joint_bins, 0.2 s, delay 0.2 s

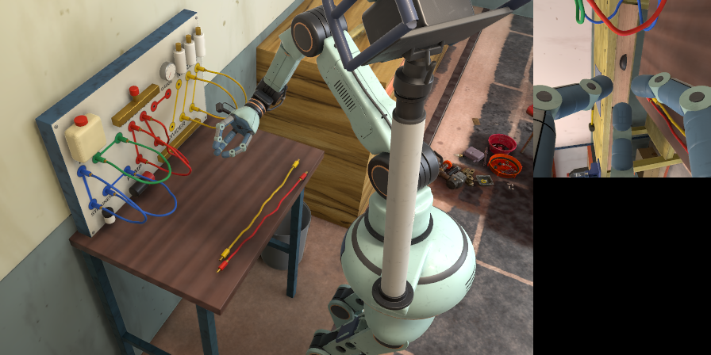R joints 27 43 102 68 88 49, 466 6 1006, 14 96 -25, -41 -18 -89, 20, tips 0 -18 146, 15 9 146, -15 9 147. Torso joints 289. Base. Camera -132 911 1948, 32 -64 -70, -89 -45 1

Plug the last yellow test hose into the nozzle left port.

122 130 115 97 145 107 35 128 128 128 128 128 128 128 128 128 128 128 128 128
